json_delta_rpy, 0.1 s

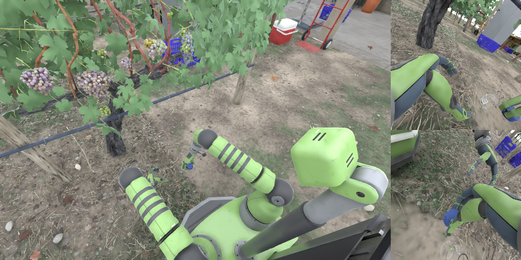R 602 -134 184, 1 -14 -99, -6 99 -14, 47, tips 15 10 146, 23 71 144, 6 71 144. L 640 82 195, 17 -82 -55, -98 -20 0, 103, tips 15 18 143, 23 -99 143, 6 -100 144. Camera 29 299 1438, 51 -40 -76, -56 -83 6

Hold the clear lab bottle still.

{"right": {"position": {"x": 18.3, "y": -7.3, "z": 1.9}, "rotation": {"roll": -0.5, "pitch": 0.3, "yaw": 3.3}, "grip": 0.27}, "left": {"position": {"x": 4.6, "y": -24.0, "z": -4.0}, "rotation": {"roll": 0.1, "pitch": 0.0, "yaw": -0.7}}}
